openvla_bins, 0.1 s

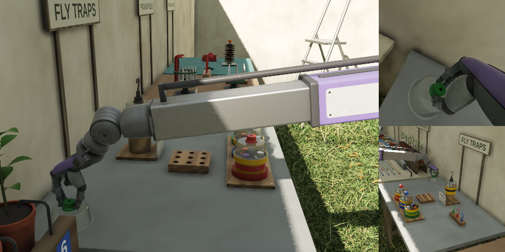R -287 181 938, 0 95 30, -93 -11 36, 24, tips 15 27 122, 24 66 123, 6 67 123, -8 31 78, -18 32 70. Base. Camera 521, 0 -95 -30

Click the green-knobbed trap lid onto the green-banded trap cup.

128 128 128 128 128 128 24 128 133 127 128 129 128 128 125 128 128 128 128 128 128 128 128 128 128
